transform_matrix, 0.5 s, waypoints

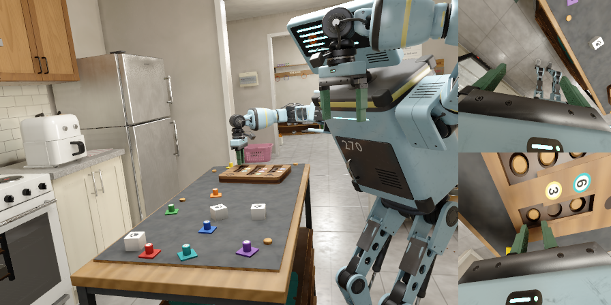R 304 -642 908, 0 0 -100, 74 67 0, 27. L 421 264 1188, 0 0 -100, 0 -100 0, 110. Base. Camera 980 917 1275, -36 -91 -18, -92 38 -10
right matrix: -0.672 0.740 0.005 0.304 0.740 0.672 -0.001 -0.642 -0.004 0.003 -1.000 0.908; gripper: 0.027
left matrix: 1.000 0.001 0.001 0.421 0.001 -1.000 -0.001 0.264 0.001 0.001 -1.000 1.188; gripper: 0.110
base: 0.000 0.000 0.000

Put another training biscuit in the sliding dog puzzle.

right matrix: -0.550 0.835 0.000 0.380 0.835 0.550 -0.004 -0.728 -0.004 -0.002 -1.000 0.914; gripper: 0.040
left matrix: 1.000 0.001 0.001 0.421 0.001 -1.000 0.000 0.264 0.001 0.000 -1.000 1.188
